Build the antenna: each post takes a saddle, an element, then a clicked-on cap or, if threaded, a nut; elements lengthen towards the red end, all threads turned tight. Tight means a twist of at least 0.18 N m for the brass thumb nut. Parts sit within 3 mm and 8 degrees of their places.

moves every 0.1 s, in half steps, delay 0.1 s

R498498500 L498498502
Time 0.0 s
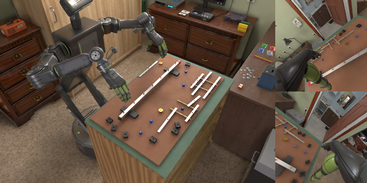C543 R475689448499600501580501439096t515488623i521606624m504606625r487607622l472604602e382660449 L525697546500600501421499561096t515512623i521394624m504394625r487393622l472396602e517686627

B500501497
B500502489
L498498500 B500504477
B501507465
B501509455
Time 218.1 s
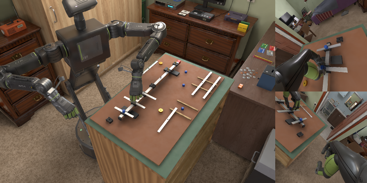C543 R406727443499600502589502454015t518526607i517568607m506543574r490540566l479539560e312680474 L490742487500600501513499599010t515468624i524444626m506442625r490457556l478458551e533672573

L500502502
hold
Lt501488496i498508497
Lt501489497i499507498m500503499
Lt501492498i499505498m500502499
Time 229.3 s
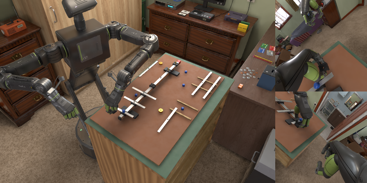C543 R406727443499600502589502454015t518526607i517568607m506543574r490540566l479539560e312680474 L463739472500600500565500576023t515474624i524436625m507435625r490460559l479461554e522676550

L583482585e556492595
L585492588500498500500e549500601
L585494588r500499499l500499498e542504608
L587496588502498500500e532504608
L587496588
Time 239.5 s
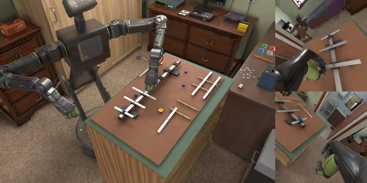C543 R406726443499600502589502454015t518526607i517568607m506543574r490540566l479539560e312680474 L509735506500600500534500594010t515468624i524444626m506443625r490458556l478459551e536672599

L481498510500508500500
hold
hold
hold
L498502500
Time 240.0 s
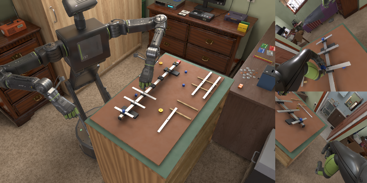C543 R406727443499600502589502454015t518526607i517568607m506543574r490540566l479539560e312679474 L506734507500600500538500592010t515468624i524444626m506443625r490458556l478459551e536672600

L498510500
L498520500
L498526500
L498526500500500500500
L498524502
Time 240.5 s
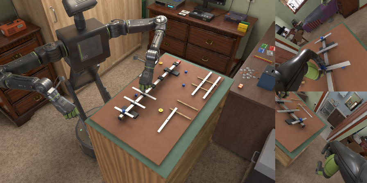C543 R406727443499600502589502454015t518526607i517568607m506543574r490540566l479539560e312679474 L505740506499600501538500592010t515468624i524444626m506443625r490458556l478459551e536674598

L498518502
L500510502t503485495i497509497m500506498r499499500
hold
hold
Lt502489497i499507497m500505498
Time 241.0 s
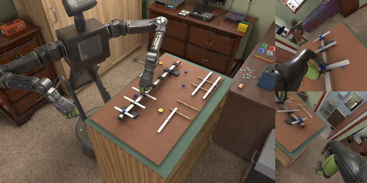C543 R406727443499600502589502454015t518526607i517568607m506543574r490540566l479539560e312679474 L505743506499600500538500592010t515468624i523443626m506443625r490457556l478459551e536675598

L500500502500502500500t500496499i500503499m500502499
Lt500501500i500499500m500499500
L499496504500498500500t500503500i500497500m500497500
L499488504t500505500i500495500m500495500
L500482502t500505500i500491500m500492500r501502503l500500503
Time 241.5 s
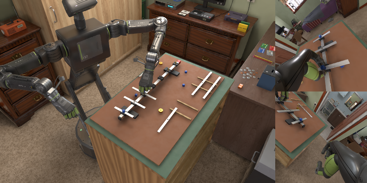C543 R406727443499600502589502454015t518526607i517568607m506543574r490540566l479539560e312679474 L505742507500600501538500593017t515472624i524441626m507440625r490457556l478459551e536675598

L500478502t500501500i500493500m500494500r500501503l500501503
L500478502t500498500i500497500m500497500r500502506l501502506
L498484502500502500500r500500504l501501503
Lm500501500r500500502l500500503
L500498502r500500502l500500502
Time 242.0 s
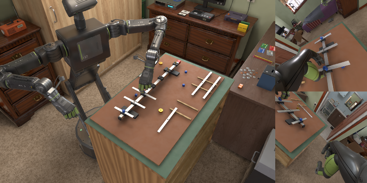C543 R406727443499600502589502454015t518526607i517568607m506543574r490540566l479539560e312679474 L505738507499600501539500592022t515472624i524435626m507435625r490459562l478460557e536674599

Lr500500502
Lt500495500i500507500m500505500r500501503l501501502
L497500496m500505500e498490490
L494502491t500495500i500508499m500505500e499492484
L495500493t500495500m500506500r500500501
L500498498
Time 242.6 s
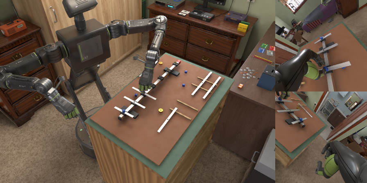C543 R406726443499600502589502454015t518526607i517568607m506543574r490540566l479539560e312680474 L504739505499600501539500592010t515466624i524443626m507440626r490460565l479461559e536673597

L500502502t500497499i499503499m500502499
Lt501487496i498507498m499506497r500500498l500499498
L498502502t500495499i500502500m500503499r500500499l500499500
L500504502t501490497i499503499m500506498r500500498l500500498
L500504502t501491496i499504498m500504498r500500497l501500497
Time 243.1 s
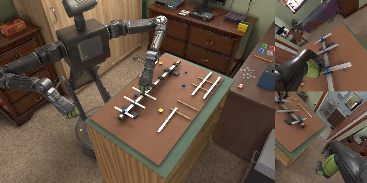C543 R406727443499600502589502454015t518526607i517568607m506543574r490540566l479539560e312680474 L504739505499600501539500592000t516458623i523447625m506447624r490460565l479460559e536673596

L500504502t499505502i501498501m500497502r500500502l500500501
L500504502t499507503m500496502r500500502l500500502
Lt499508503l500500502
Lt498508502r500500501l500500501
Lt498508502
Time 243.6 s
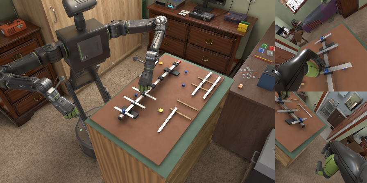C543 R406727443499600502589502454015t518526607i517568607m506543574r490540566l479539560e312680474 L504739505499600500539500592000t516459624i524445626m506445625r490460565l478461559e536673596

Lt498508502
L503508506t498508502
L503516506t497508502
L503526506t497509502
L503534506
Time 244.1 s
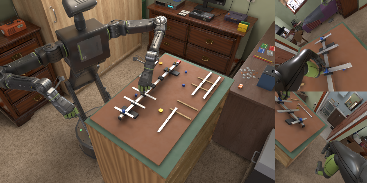C543 R406727443499600502589502454015t518526607i517568607m506543574r490540566l479539560e312680474 L504739504499600500538500592001t516460624i524445626m506445625r490460566l478461560e536673596

L503540508
L505542507t497509502
hold
hold
L505524507t498510502
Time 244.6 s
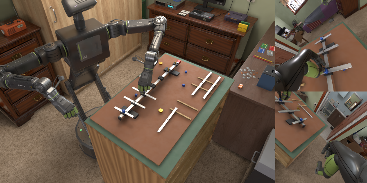C543 R405726444499600502589501454015t518526607i517568607m506543574r490540566l479539560e312680474 L504739504500600499538501592001t515461624i524445626m506445625r490460566l478461560e536674596

L505510507
L505508505t498511502
Lt498511502
L503508508
hold
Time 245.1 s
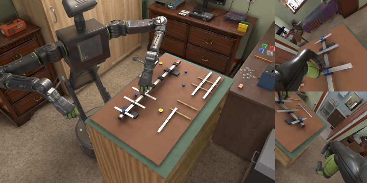C543 R406727443499600502589502454015t518526607i517568607m506543574r490540566l479539560e312680474 L504739504499600500539500592003t515463624i524445626m506445625r490460566l478461560e536674596

L504506509t498515502i500494500m500494500
L507502515t498522501i500488500m500489500
L510498519t499520500m500490500
L504492513t501502499
Lt502493499
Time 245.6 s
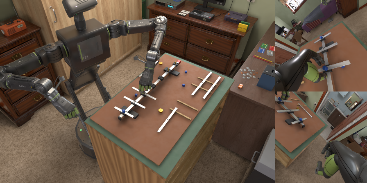C543 R406727443499600502589502454015t518526607i517568607m506543574r490540566l479539560e312680474 L506739507499600501538500592034t513483625i524433626m506434625r490460566l478461560e536674599

L498498502t502491500
L500500500t501494500
L500502500
L500504502
L500508502
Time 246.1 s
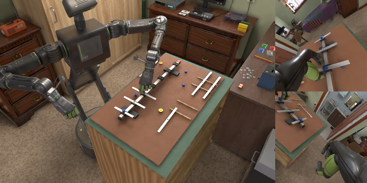C543 R406727443499600502589502454015t518526607i517568607m506543574r490540566l479539560e312680474 L506740507499600501539500592025t515473625i524433626m506433625r490460566l478461560e536674599

L498512502
L498514502
L498514502
L500508502
hold
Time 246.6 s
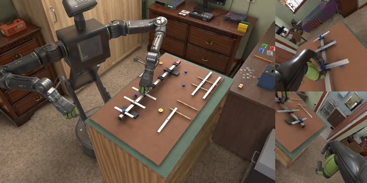C543 R406727443499600502589502454015t518526607i517568607m506543574r490540566l479539560e312680474 L505743507499600501539500592025t515473625i524433626m506433625r490460566l478461560e536675598

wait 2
Lt500494500i500506500m500505500
hold
Lt500494500i500507500m500505500
Lt500494500i500507500m500505500
Lt500499500i500507500m500505500
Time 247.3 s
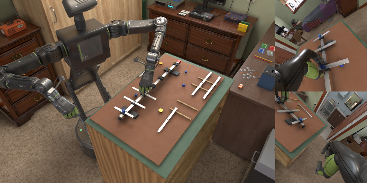C543 R406727443499600502589502454015t518526607i517568607m506543574r490540566l479539560e312680474 L506743507499600501539500592013t515467625i524440626m506439626r490460566l478461560e536675598

Li499502499m500503500
Lt500491497i498505498m500502498r500500499
Lt501485495i498506497m499504497r500500497l501500498
Lt501481494i498509497m499506497
Lt502483494r500500497l501499497
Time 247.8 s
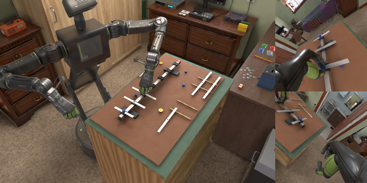C543 R406727443499600502589502454015t518526607i517568607m506543574r490540566l479539560e312680474 L505743507499600501539500592010t515466625i524441626m506441625r490460564l479461558e536676598

Lr500500497
L498494502r500500497l501500498
L498492502t501484495r500500497l500500498
L500490500
L500488500t501485495r500499497l500500498
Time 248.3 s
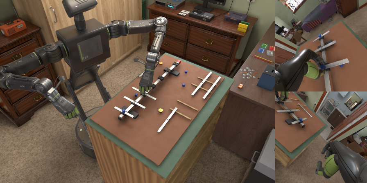C543 R406727443499600502589502454015t518526607i517568607m506543574r490540566l479539560e312680474 L506743507499600501538499592010t515465625i524441626m506441625r490460560l479460555e536675598

hold
Li498510496r500499498l500499498
hold
hold
L498490502498502500500t500492498i499505499m500503499
L498488502t500499500i500500501m500499500l500501501
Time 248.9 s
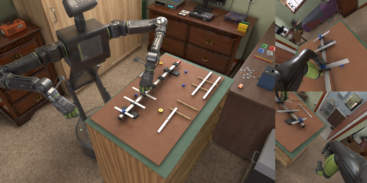C543 R406727443499600502589502454015t518526607i517568607m506543574r490540566l479539560e312680474 L506743507499600501539500592010t515466625i524440626m506441626r490459557l478459552e536675598

L498484502500500500500t500502500i500498500m500498500
L498480502t500504500i500496500m500496500e500488498
L498472502t500508499i500492499m500493500r500500502l500500502e498480500
L498466502t500506500i500494499r500502503e498484502
L499470504r500501505
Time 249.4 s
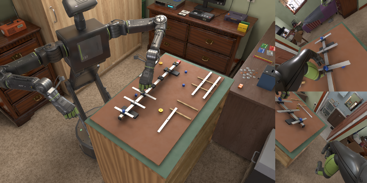C543 R406727443499600502589502454015t518526607i517568607m506543574r490540566l479539560e312680474 L505736507499600501539500592024t515473625i524433626m506434625r491460559l478460554e536672599

L501478504l500500502
L501492504
Li500501500r500500502
Lm501500500r500500502l500500502
Lr500500503l501501503
Ll501501503 B500500501
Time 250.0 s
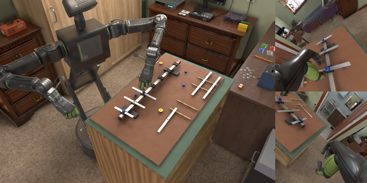C543 R406727443499600502589502454015t518526607i517568607m506543574r490540566l479539560e312680474 L505734507499600501539500592026t515474625i524433625m506433626r490460565l478460558e536671599

B499499506
B496498516
B494497528
L497496505 B492495538
B490493548
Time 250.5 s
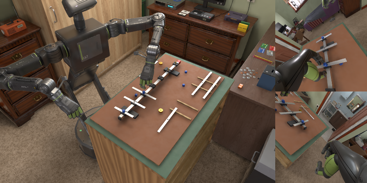C543 R414727445499600502592502461015t518526607i517568607m506543574r490540566l479539560e317680468 L508734516499600501532500595026t515474625i524434625m507433626r490460566l479461560e531671611

B488492556
B486491564
B485490569
B485490573
B484490575
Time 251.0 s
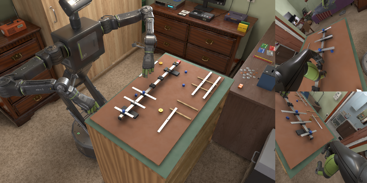C543 R433726451499600501598502482015t518526607i517568607m506543574r490540566l479539560e332680455 L509734541499600500510500599026t515474625i524434625m507433626r490460566l479461560e514671636

B484489577
B484489576
B485489573
B486490569
B487491563
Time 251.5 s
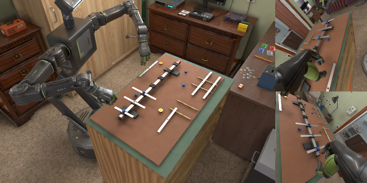C543 R458726468498600501599502513015t518526607i517568607m506543574r490540566l479539560e363680439 L502734577499600500479500598026t515474625i524434625m507433626r490460566l479461560e473672670

B488493556
B490494546
B492495538
B494496527
B496498516
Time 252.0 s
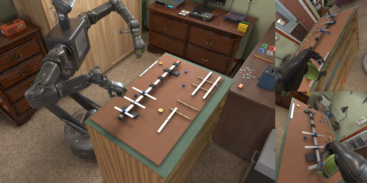C543 R468727480498600501595502530015t518526607i517568607m506543574r490540566l479539560e380680435 L494734595499600500463500593026t515474625i524434625m507433626r490460566l479461560e450672682

hold
hold
hold
hold
hold
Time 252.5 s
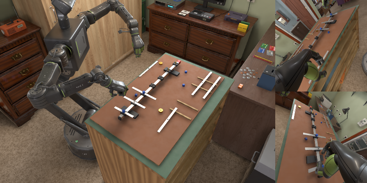C543 R469727480498600501595502531015t518526607i517568607m506543574r490540566l479539560e381680435 L493734596499600500462500592026t515474625i524434625m507433626r490460566l479461560e448671682

hold
Lt500501500i499496501m499502499
Lt500511502i498485503m499512490
Lt500525501i495472501m499519474
Lt500533498i494469497m500518462
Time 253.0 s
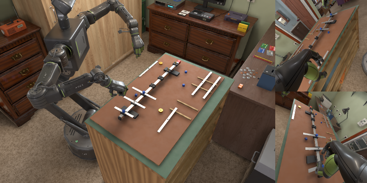C543 R469727480498600501595502531015t518526607i517568607m506543574r490540566l479539560e381680435 L493734596499600500462500592038t515485627i522417628m505446613r490460566l479461560e448671682

Lt500527496i494477495m501509464
Li496488497m501503477
Lm500501490
Lm500501496
hold
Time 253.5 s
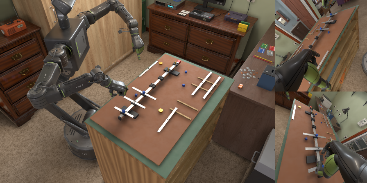C543 R469727480498600501595502531015t518526607i517568607m506543574r490540566l479539560e381680435 L493734596499600500462500592072t515512623i515394624m506456575r490460566l479461560e448671682

R498498498 L498498498t500487502i499507502
R492498491500502500500 L497498492502502498500t501482502i500512502
R484498481500504500500 L495500483503504493500i500512501
R473498464500508500500 L493500471504506491500t500489500i500511500
R464496448500510500500 L491500461506508489500t500488500i500510500
R456496435500512500500 L489500451508510486500t500487500i500511500
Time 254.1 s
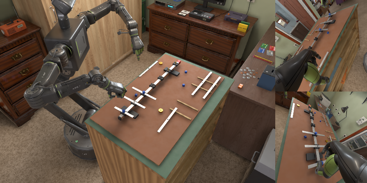C543 R465727474498600501596502527015t518526607i517568607m506543574r490540566l479539560e372680436 L493734591504600503465499594044t515492625i515410626m506456575r490460566l479461560e452670678

R450498428500514500500 L488502443507512482500t500488500i500511500
R453498433498514500500 L486502435509514480500t500491500i500511500
R462496446498512500500 L483504428510514478500t500493500i500512500e543482437
R475496462500508500500 L484504424508514476500t500499499i500504499e544486427
R486498478500506500500 L484504426507514474500t501493498i501509498m500500498r500499498l500500498
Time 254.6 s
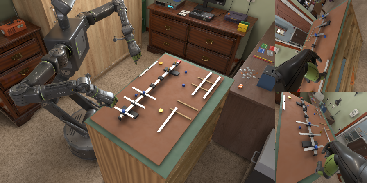C543 R453726457498600501599502515015t518526607i517568607m506543574r490540566l479539560e356679440 L490735573523597510476496597020t515477625i515428626m506456574r490460566l479461560e464667662

R492498491 L484504424507516474500t500499499i500503499m500500499r499500500l501500500
L484504426506516475500t500494499i500508499m500500499r500500499l500500499
L485504428506514475500t500491498i501510498m500500497r500500497l500500497
L483504428504514475500t500500501i500499501m500500501r500500501l500500501
L482506426504514475500t500497500i500502500m501500500r500499500l501500500e519510417
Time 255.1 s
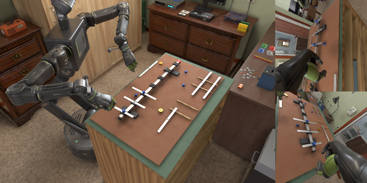C543 R452726455498600501599502513015t518526607i517568607m506543574r490540566l479539560e355678440 L487736552546588511489493599006t516468622i516439623m506456571r490460563l479461557e473669641

L485506428504514475500t500506502i499494502m500500502r500500502l500500502e513506416
L483508428502514475500t500505501i499496501m500500502r500500501
L483508430500514476500
L487508437500514478500
L489510449500510480500
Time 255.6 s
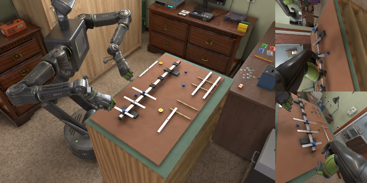C543 R452726454498600501599502513015t518526607i517568607m506543574r490540566l479539560e355679440 L484738531566575505501492600015t515475624i515432625m506457574r490460566l478461559e475673619

L490508459499508482500
L490508465497508486500
L493506475498506490500
L495504485499504494500e495502474
Le497496486
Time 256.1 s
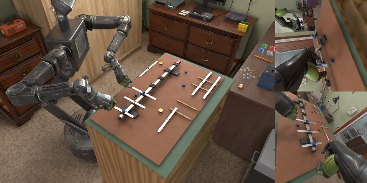C543 R452726455498600501599502513015t518526607i517568607m506543574r490540566l479539560e355679440 L483741521576565500507492599016t515475624i515432626m506457575r490460566l478461559e474677610

L498498500
L498500502500500500500
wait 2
L498496502
R499496504
hold
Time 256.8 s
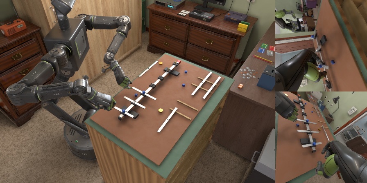C543 R452726455498600501599502513015t518526607i517568607m506543574r490540566l479539560e355678440 L483741520576565500507492599016t515475624i515432626m506457575r490460566l478461559e474677609

R499496504
hold
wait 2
L498508502
L498520502
L500532502
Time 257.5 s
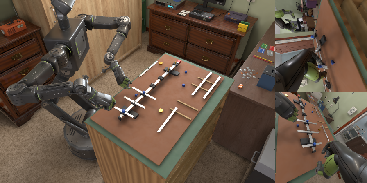C543 R452726455498600501599502513015t518526607i517568607m506543574r490540566l479539560e355678440 L483743520576565500507492599016t515475624i515432626m506457575r490460566l478461559e474677609

L500542502
L500546502
L502542502
L507532495
L514522489e497524492
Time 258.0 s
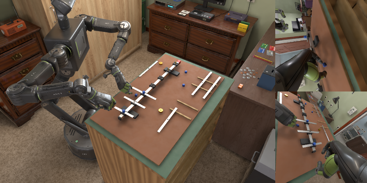C543 R452726455498600501599502513015t518526607i517568607m506543574r490540566l479539560e355678440 L484755519576565500507492599016t515475624i515432626m506457575r490460566l478461559e474688608

L518516489e495532497
L518510487e495528497
L520504488e495520493
Re500508498 L518502489e497514492
L512500490e497514494
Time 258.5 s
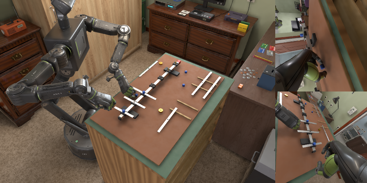C543 R452726455498600501599502513015t518526607i517568607m506543574r490540566l479539560e355679440 L490758515576565500507492599016t515475624i515432626m506457575r490460566l478461559e473694607

L507500495e495520497
hold
L502498502
hold
hold
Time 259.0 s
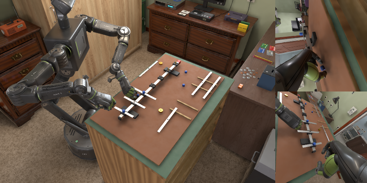C543 R452726455498600501599502513015t518526607i517568607m506543574r490540566l479539560e355679440 L491758514576565500507492599016t515475624i515432626m506457575r490460566l478461559e472696607

Lt500498500i500502500
Lt500495500i500505500
Lt500495500i500505500
Lt499495500i500506500
Lt500496500i501506500
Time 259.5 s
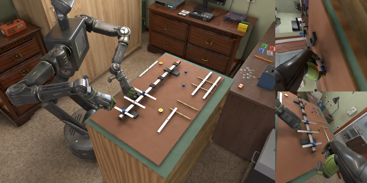C543 R452726455498600501599502513015t518526607i517568607m506543574r490540566l479539560e355679440 L491758514576565500507492599008t515470624i515437626m506457575r490460566l478461559e472696607

Lt500496500i501506500
Lt500496500i501506500
Lt500496500i500506500
Lt500495500i501506500
Lt500495500i501505499
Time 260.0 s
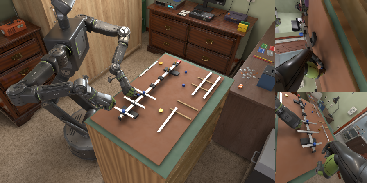C543 R452726455498600501599502513015t518526607i517568607m506543574r490540566l479539560e355679440 L491758514576565500507492599000t515464625i516446626m506457575r490460566l478461559e472696607

Lt500495500
Lt500495500
Lt500496499i500504499m500500499
L496496503t501492497i501509497m500500497r500500498l501500498
L494492503t501491496i502511496r500500497
